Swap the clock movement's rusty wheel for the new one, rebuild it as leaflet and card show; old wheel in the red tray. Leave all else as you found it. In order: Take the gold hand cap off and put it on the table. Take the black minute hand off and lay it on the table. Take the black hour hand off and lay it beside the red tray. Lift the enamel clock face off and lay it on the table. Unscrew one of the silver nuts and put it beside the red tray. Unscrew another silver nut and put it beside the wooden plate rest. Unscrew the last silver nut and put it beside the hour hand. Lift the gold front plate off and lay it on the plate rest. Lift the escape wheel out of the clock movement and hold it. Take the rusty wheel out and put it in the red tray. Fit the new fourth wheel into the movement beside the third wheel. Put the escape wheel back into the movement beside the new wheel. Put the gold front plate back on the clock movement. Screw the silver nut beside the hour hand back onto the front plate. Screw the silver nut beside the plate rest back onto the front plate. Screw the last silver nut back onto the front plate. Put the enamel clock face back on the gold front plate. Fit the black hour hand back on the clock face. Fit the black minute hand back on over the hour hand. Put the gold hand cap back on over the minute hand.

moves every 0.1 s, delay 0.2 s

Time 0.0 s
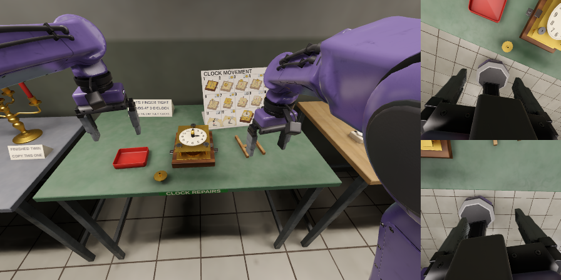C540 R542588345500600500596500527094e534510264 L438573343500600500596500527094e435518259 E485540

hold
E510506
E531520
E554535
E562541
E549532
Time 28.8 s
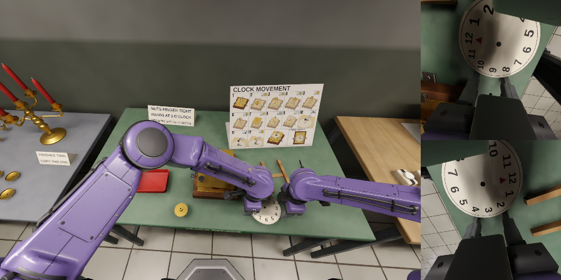C550 R571672307500600500506500600044e630575264 L536672309500600500494500400044e468569303 E500550

R503500500
L498500500
hold
hold
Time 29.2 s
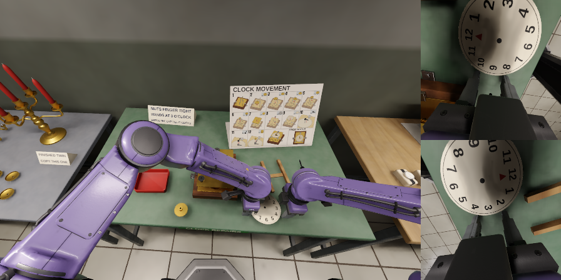C550 R572672307500600500506500600044e630575263 L535672309500600500494500400044e466570304 E500550

hold
R499500500500500500494 L500492500500501500494
R499498500 L499482500500506500500
R500492500500501500500 L496466502500523500500
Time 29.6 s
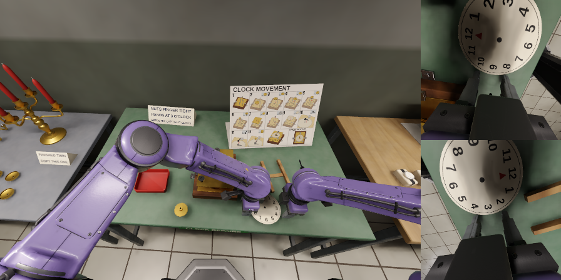C550 R572672307500600500506500600039e630575263 L535672309500600500494500400038e465569304 E500550

R499482500500506500500 L491453504500542500500e474480506
R497471505500524500500 L485446507500558500500e463485509
R493462511500543500500 L478446510500567500500
R489459519500560500500 L469457515500571500500
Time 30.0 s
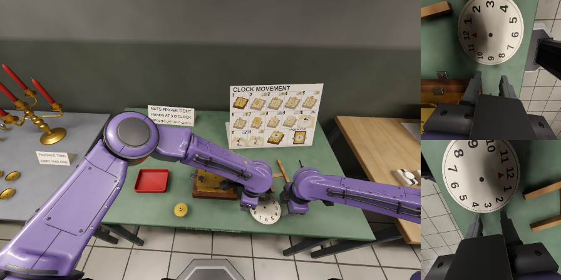C550 R572668307500600500514500599038e631574261 L532659310500600500459500409038e458563306 E500550

R486460524499569500500 L460471520500573500500e448506508
R484461528499573500500 L452484524500574500500e443514506
R484462529499574500500 L446491526500575501500e440521503
R483462529500573500500 L442495527500576501500e438520498
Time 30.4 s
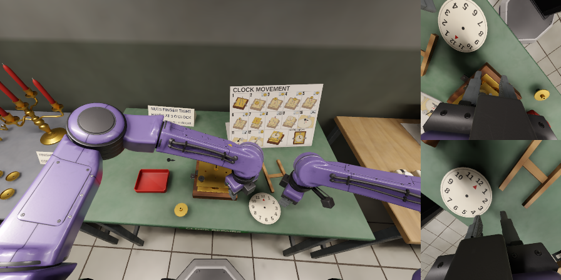C550 R568655314500600500575500566038e629569265 L521648316501600500406501466038e442564309 E500550

R484464527500569500500 L441496527500576501500e440521494
R487471522500555500500 L444497526500574500500e446521491
R491479516500539500500 L449500524500569500500e453522490
R495488509500522500500 L462510518500558500500e468522491
